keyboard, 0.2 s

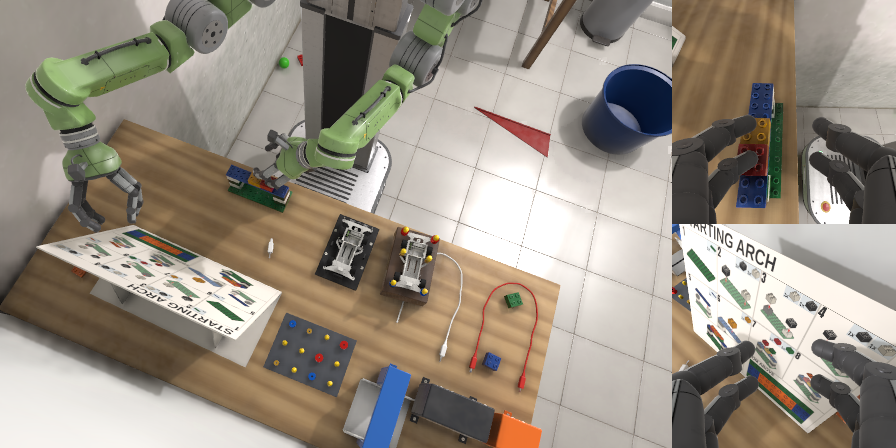R -396 832 308, 19 72 -67, -96 0 -27, 50, tips 18 -33 147, 18 33 147, -18 33 147, -18 -33 147. L -116 966 503, -62 75 24, 37 0 93, 50, tips 18 33 146, 18 -33 147, -18 -33 146, -18 33 147. Base. Camera 1088, 5 94 34, 100 -5 0

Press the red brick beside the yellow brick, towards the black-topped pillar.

L> f7
